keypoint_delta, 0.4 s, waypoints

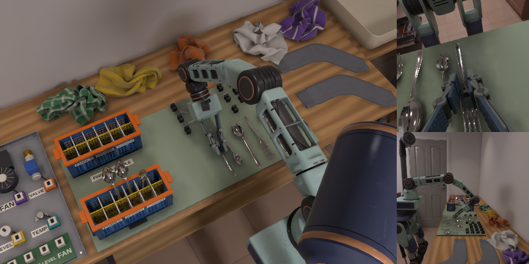R 102 1257 691, 36 64 -67, -88 -1 -48, 16. Base. Camera 2134, 2 86 51, 100 -2 0

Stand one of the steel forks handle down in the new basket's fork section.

R499500500488499492516499508 B500500500
